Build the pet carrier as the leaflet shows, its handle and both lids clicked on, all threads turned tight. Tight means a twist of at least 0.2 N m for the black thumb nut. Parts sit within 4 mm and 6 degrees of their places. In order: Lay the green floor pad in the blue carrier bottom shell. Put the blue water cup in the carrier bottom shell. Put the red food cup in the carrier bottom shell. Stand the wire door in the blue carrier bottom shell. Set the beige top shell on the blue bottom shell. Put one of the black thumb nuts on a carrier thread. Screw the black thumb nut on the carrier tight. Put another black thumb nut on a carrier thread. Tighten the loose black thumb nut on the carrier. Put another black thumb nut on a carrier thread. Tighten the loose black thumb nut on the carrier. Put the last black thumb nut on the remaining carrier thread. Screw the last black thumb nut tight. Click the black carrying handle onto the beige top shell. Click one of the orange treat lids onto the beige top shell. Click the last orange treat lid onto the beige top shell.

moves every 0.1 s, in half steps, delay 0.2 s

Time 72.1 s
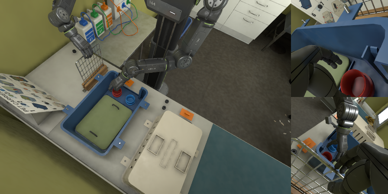C563 R436661395500600500586500449021t513523605i518556605m503556605r490556602l477558592e425608477 L477705368499600502587500549066t512500604i520422606m505422605r492466556l482467550e571652393

Rt500504500i500496500m500496500r500495500l500494500
Rt500504500i500496500m500496500r500495500l500494500
Rt500504500i500495500m500495500r500495500l500494500
Rt500505500i500495500m500495500r500495500l500494500
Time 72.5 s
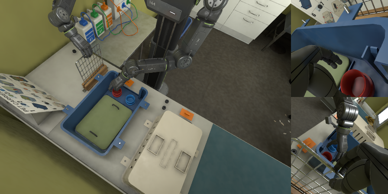C563 R436661395500600500586500449012t513528605i518552605m503552605r490551602l476552592e425608477 L477705368499600502587500549066t512500604i520422606m505422605r492466556l482467550e571652393

Rt500505500i500495500m500495500r500495500l501494500
Rt500505500i500495500m500495500r500495500
Rt500505500i500495500m500495500r500496500
Rt500502500m500499500r500496500l500498500
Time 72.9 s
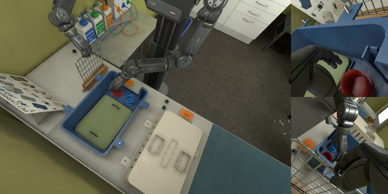C563 R436661395500600500586500449001t513533605i518547605m503546605r490545602l477545592e425608477 L477705368499600502587500549066t512500604i520422606m505422605r492466556l482467550e571652393

Rt501514494i499494497m500498498l500498499
Rt503526486i499489494m500495496r500496498
Rt505533479i499485491m501492495r501494497l501497499
R504492500t505530481m501491495 L502492502
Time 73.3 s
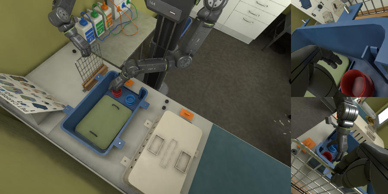C563 R436661395500600500586500450000t513536604i517542604m503545604r489542603l476544592e425608477 L477705368499600502587500549066t512500604i520422606m505422605r492466556l482467550e571652393

R504484502t505529482i499487493 L504484502
R504472502t505529483m500491496 L504468502
R504462502l502496498 L504454502
R502448502i499488494 L502438500
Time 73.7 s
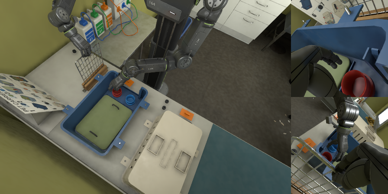C563 R436659395500600500587500450000t513537603i517541603m504545604r490541602l476544592e425607477 L477702368499600502587500549066t512500604i520422606m505422605r492466556l482467550e572652392

R502434500500504500500 L502424500
R498424500500508500500 L502416500e498490472
R498420498502514500500 L502414502e499482454
R494420496502520500500 L504422502e500476442
